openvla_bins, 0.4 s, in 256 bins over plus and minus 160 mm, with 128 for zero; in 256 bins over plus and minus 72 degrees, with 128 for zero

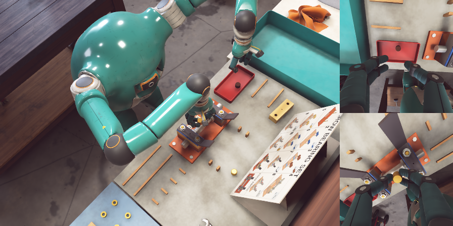R 111 28 1219, 11 48 87, -96 27 -3, 11, tips 0 -15 145, 12 13 146, -12 13 146. L 270 -185 1307, 10 49 87, -65 69 -31, 34, tips 0 26 145, 12 -25 146, -12 -25 147. Base. Camera 1209, -11 -49 -86

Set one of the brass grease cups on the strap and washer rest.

103 188 99 130 139 147 0 128 128 128 128 128 128 128 128 128 128 128 128 128 128 128 68 128 128 128 128 128 128 128 128 128 128 128 128
